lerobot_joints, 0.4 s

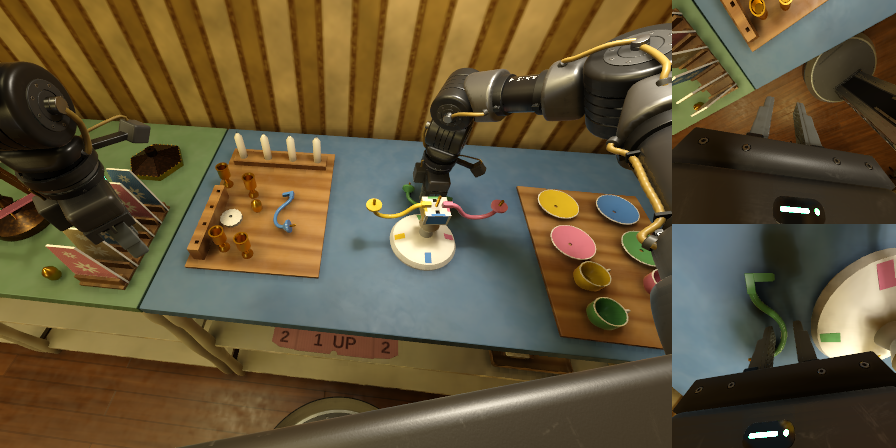R joints 93 29 -124 76 -59 10 62, 594 -314 783, 0 0 -100, -97 23 0, 26. L joints 133 33 -124 132 -60 20 -53, 410 234 1011, 0 0 -100, -83 -55 0, 29. Torso joints 691. Base. Camera 123 -12 1378, 59 -9 -80, -16 -99 0
{"right_j1.pos": 93.3, "right_j2.pos": 29.0, "right_j3.pos": -123.8, "right_j4.pos": 75.9, "right_j5.pos": -59.3, "right_j6.pos": 10.4, "right_j7.pos": 62.4, "right_grip.pos": 24, "left_j1.pos": 132.5, "left_j2.pos": 32.7, "left_j3.pos": -124.3, "left_j4.pos": 131.7, "left_j5.pos": -60.2, "left_j6.pos": 20.5, "left_j7.pos": -52.8, "left_grip.pos": 26, "t1.pos": 691.1, "forward.pos": 0.0, "left.pos": 0.0, "turn_left.pos": 0.0}

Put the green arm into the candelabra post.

{"right_j1.pos": 92.1, "right_j2.pos": 28.8, "right_j3.pos": -123.6, "right_j4.pos": 74.9, "right_j5.pos": -58.6, "right_j6.pos": 9.9, "right_j7.pos": 61.9, "right_grip.pos": 24, "left_j1.pos": 132.7, "left_j2.pos": 32.7, "left_j3.pos": -124.2, "left_j4.pos": 131.6, "left_j5.pos": -60.2, "left_j6.pos": 20.7, "left_j7.pos": -52.9, "left_grip.pos": 26, "t1.pos": 690.4, "forward.pos": 0.0, "left.pos": 0.0, "turn_left.pos": 0.0}
